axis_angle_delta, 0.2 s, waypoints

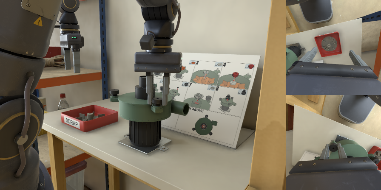R 429 -197 160, 0 0 -100, -48 88 0, 26. L 418 205 211, 0 0 -100, 24 97 0, 110. Base. Camera -8 -564 304, 70 68 -23, 69 -72 0

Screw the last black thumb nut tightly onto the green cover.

right position: -0.1 0.0 0.0; rotation: 0.00 0.00 -1.00 25.5; gripper: 0.0
left position: 0.0 0.0 0.0
